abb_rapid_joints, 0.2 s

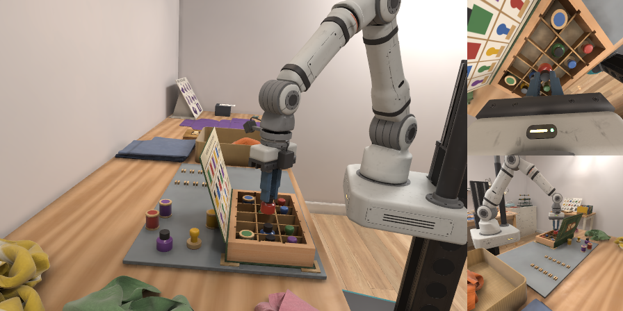R joints -53 28 105 0 46 84, 374 410 107, 0 0 -100, -52 -86 0, 18. Torso joints 452. Camera 286 1101 402, 24 -93 -29, -96 -27 7
MoveAbsJ [-52.5,28.1,105.4,0.2,46.4,83.5], vmax, fine, tool0;
g_MoveTo 18.2;
Set_torso [452.0];

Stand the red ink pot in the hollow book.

MoveAbsJ [-52.5,28.9,105.7,0.1,45.3,83.5], vmax, fine, tool0;
g_MoveTo 0.0;
